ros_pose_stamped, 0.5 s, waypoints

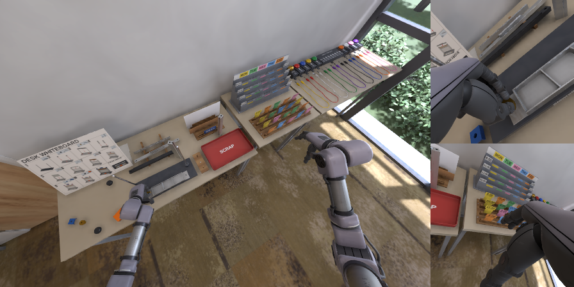R 500 -399 351, 0 0 -100, 100 0 0, 96, tips 15 -12 123, 26 105 124, 5 106 125, -16 106 122, -40 102 103. L 351 408 52, 1 0 -100, -91 -41 -1, 8, tips 22 -36 123, 21 -59 124, 5 -60 124, -12 -43 56, -28 -40 52. Base. Head 0 63. Camera 223 0 950, 45 0 -89, 0 -100 0
right_pose: {position: {x: 0.4999, y: -0.3990, z: 0.3511}, orientation: {x: -0.707, y: -0.707, z: 0.000, w: 0.000}}
right_gripper: {position: 0.0960}
right_thumb: {thumb_x: 0.0150, thumb_y: -0.0121, thumb_z: 0.1231}
right_index: {index_x: 0.0259, index_y: 0.1054, index_z: 0.1244}
right_middle: {middle_x: 0.0050, middle_y: 0.1063, middle_z: 0.1253}
right_ring: {ring_x: -0.0161, ring_y: 0.1062, ring_z: 0.1217}
right_little: {little_x: -0.0397, little_y: 0.1020, little_z: 0.1032}
left_pose: {position: {x: 0.3506, y: 0.4076, z: 0.0518}, orientation: {x: -0.839, y: 0.544, z: -0.002, w: 0.002}}
left_gripper: {position: 0.0084}
left_thumb: {thumb_x: 0.0216, thumb_y: -0.0358, thumb_z: 0.1234}
left_index: {index_x: 0.0215, index_y: -0.0585, index_z: 0.1244}
left_middle: {middle_x: 0.0050, middle_y: -0.0598, middle_z: 0.1244}
left_ring: {ring_x: -0.0117, ring_y: -0.0425, ring_z: 0.0562}
left_little: {little_x: -0.0277, little_y: -0.0401, little_z: 0.0515}
base: {forward: 0.0000, left: 0.0000, turn_left: 0.000}
head: {pan: 0.000, tilt: 1.100}

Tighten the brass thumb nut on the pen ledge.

right_pose: {position: {x: 0.4999, y: -0.4000, z: 0.3517}, orientation: {x: -0.707, y: -0.707, z: 0.000, w: 0.000}}
right_thumb: {thumb_x: 0.0150, thumb_y: -0.0120, thumb_z: 0.1231}
left_pose: {position: {x: 0.3491, y: 0.4057, z: 0.0480}, orientation: {x: -0.853, y: 0.522, z: -0.001, w: 0.000}}
left_gripper: {position: 0.0360}
left_thumb: {thumb_x: 0.0131, thumb_y: -0.0188, thumb_z: 0.1245}
left_index: {index_x: 0.0226, index_y: -0.0709, index_z: 0.1250}
left_middle: {middle_x: 0.0050, middle_y: -0.0704, middle_z: 0.1251}
left_ring: {ring_x: -0.0115, ring_y: -0.0401, ring_z: 0.0661}
left_little: {little_x: -0.0273, little_y: -0.0377, little_z: 0.0590}
